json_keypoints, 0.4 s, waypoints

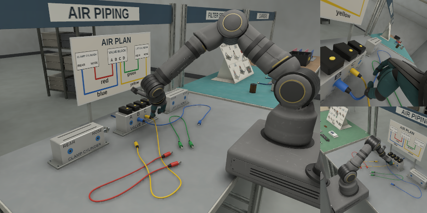R 537 52 64, 32 -6 -95, 3 -100 7, 10, tips 14 23 91, 15 56 91, 5 36 62. Base. Camera -39 773 450, 57 -74 -35, -79 -61 1
{"arm": {"points": [498.8, 59.1, 177.2, 536.4, 67.7, 62.6, 537.3, 37.3, 64.6], "thumb": [13.9, 22.9, 90.5], "index": [14.7, 55.6, 91.2], "middle": [5.5, 36.2, 61.9]}, "base": [0.0, 0.0, 0.000]}

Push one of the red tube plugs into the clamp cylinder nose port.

{"arm": {"points": [440.2, 101.2, 187.2, 454.9, 83.9, 68.4, 469.1, 58.6, 77.8], "thumb": [14.9, 22.9, 90.5], "index": [14.5, 55.7, 91.3], "middle": [5.5, 36.3, 62.0]}, "base": [0.2, 0.1, 0.000]}
